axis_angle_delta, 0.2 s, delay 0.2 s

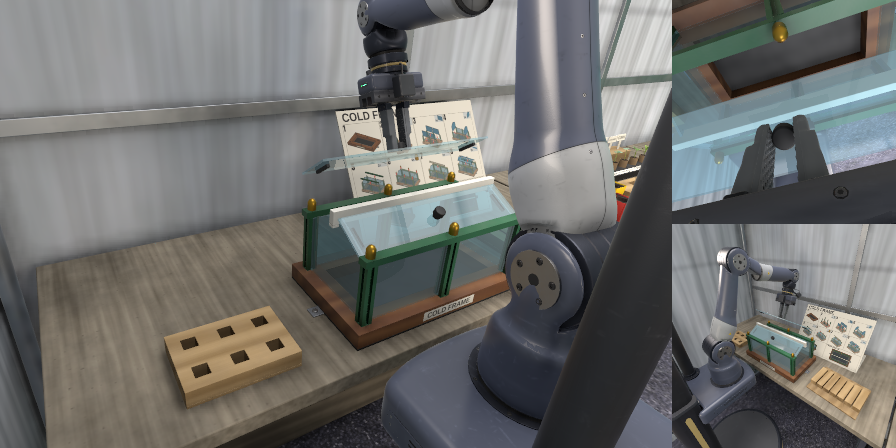R 439 -48 266, -39 0 -92, -1 -100 0, 19. Base. Camera -160 467 504, 74 -49 -46, -52 -85 6

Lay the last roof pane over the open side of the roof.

position: -0.2 -1.9 -4.4; gripper: 0.0
